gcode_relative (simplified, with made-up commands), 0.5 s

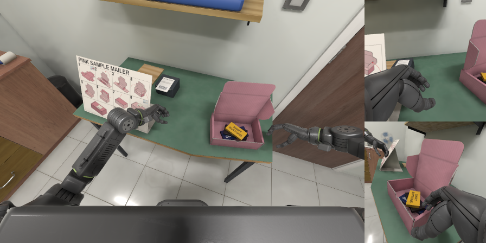R 395 -389 898, -9 50 -86, 90 41 15, 46, tips 13 6 105, 18 65 105, 3 65 105, -11 65 102, -23 74 91. L 478 72 931, 0 -61 -79, -99 10 -8, 24, tips 13 -21 105, 17 -57 106, 3 -58 105, -10 -58 102, -23 -60 92. Base. Head 0 56. Camera 123 -1 1438, 56 0 -83, 0 -100 0

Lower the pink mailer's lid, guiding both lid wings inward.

T1 G91 G1 X41.4 Y-39.7 Z18.1 A12.3 B5.1 C-8.9 S25.2
T1 M100 (thumb) 0.0 8.4 -0.8
T1 M100 (index) 0.0 -6.2 -0.9
T1 M100 (middle) 0.0 -5.2 -0.9
T1 M100 (ring) 0.0 -2.8 0.1
T1 M100 (little) 0.0 -8.3 0.5
T2 G91 G1 X38.5 Y-79.8 Z6.9 A-9.8 B1.2 C-3.8 S23.5
